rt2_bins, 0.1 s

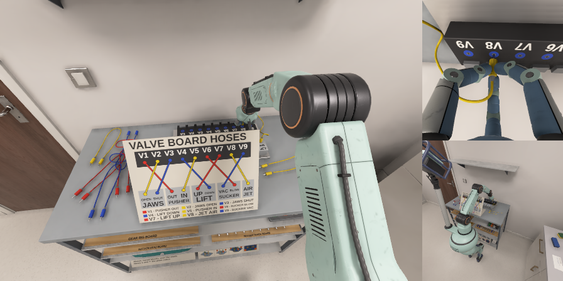R 698 -20 941, 48 -7 -87, 45 87 18, 8, tips 0 -10 146, 10 6 146, -11 8 146. Base. Camera 51 202 1524, 67 -7 -73, -10 -99 0

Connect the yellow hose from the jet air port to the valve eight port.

0 128 128 125 128 128 128 224 128 128 128 128 128 128 128 128 128 128 128 128
